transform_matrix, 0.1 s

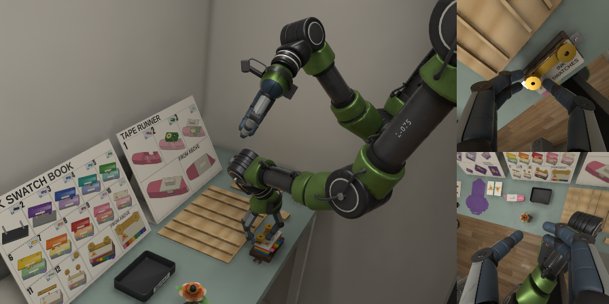R 459 160 1270, 31 31 -90, 29 -93 -22, 31, tips 0 -24 145, 12 24 147, -12 23 147. L 445 -1 880, 0 1 -100, -78 -63 -1, 31, tips 0 24 145, 12 -23 146, -12 -24 147. Base. Camera 117 996 1675, 37 -81 -46, -89 -46 9
right matrix: 0.905 0.294 0.307 0.459 0.197 -0.930 0.310 0.160 0.377 -0.220 -0.900 1.270; gripper: 0.031; thumb: 0.000 -0.024 0.145; index: 0.012 0.024 0.147; middle: -0.012 0.023 0.147
left matrix: 0.626 -0.780 -0.001 0.445 -0.780 -0.626 0.014 -0.001 -0.012 -0.008 -1.000 0.880; gripper: 0.031; thumb: 0.000 0.024 0.145; index: 0.012 -0.023 0.146; middle: -0.012 -0.024 0.147
base: 0.000 0.000 0.000

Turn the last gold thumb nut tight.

right matrix: 0.905 0.294 0.308 0.459 0.197 -0.930 0.309 0.160 0.377 -0.219 -0.900 1.270; thumb: 0.000 -0.024 0.146
left matrix: 0.971 -0.238 -0.004 0.445 -0.238 -0.971 0.003 -0.002 -0.004 -0.002 -1.000 0.881; thumb: 0.000 0.025 0.145
